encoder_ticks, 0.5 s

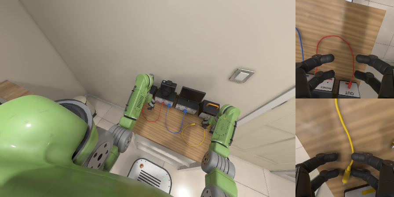R joints 10 10 35 56 136 125 56, 552 -277 0, 0 0 -100, 32 95 0, 24, tips 19 -20 130, 18 20 131, -18 20 131, -18 -20 131. L joints 3 -28 87 54 118 151 35, 459 216 130, 0 0 -100, -17 98 0, 40, tips 19 28 131, 18 -28 131, -18 -28 131, -18 28 131. Torso joints 747. Base. Camera 99 31 747, 56 26 -79, 42 -91 0
2157,2159,2445,2681,3598,3470,2680,24,19,-20,130,18,20,131,-18,20,131,-18,-20,131,2080,1730,3043,2668,3387,3763,2444,40,19,28,131,18,-28,131,-18,-28,131,-18,28,131,747,0,0,2048

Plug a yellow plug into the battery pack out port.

2150,2182,2414,2680,3605,3456,2798,33,19,-20,130,18,29,135,-18,21,131,-18,-21,131,2080,1732,3042,2665,3386,3763,2445,40,19,28,131,18,-28,131,-18,-28,131,-18,28,131,747,0,0,2048
